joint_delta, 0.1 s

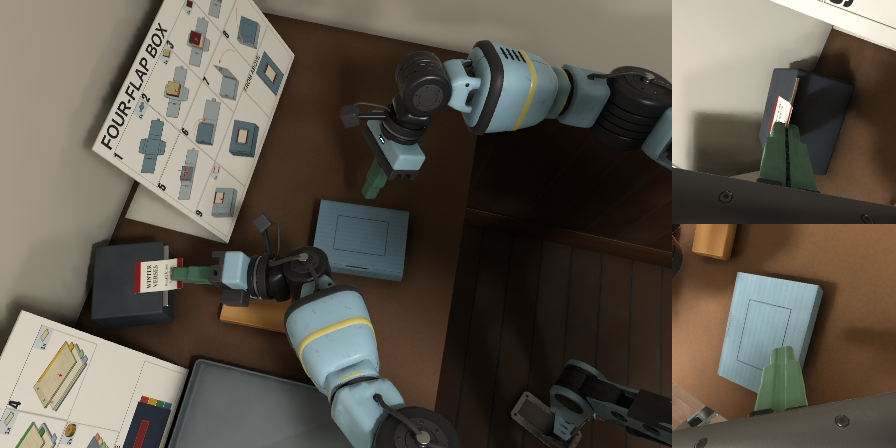R joints 106 14 -69 55 92 -79 -15, 657 -45 94, 2 48 -88, 79 -55 -28, 0. L joints 111 10 -117 46 17 -62 25, 818 247 81, 84 49 -23, -17 -17 -97, 1. Torso joints 380. Base. Camera 487 335 943, 20 -32 -93, -82 -58 3

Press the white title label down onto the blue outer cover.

R500500500500500500500501 L503502501504502498498499
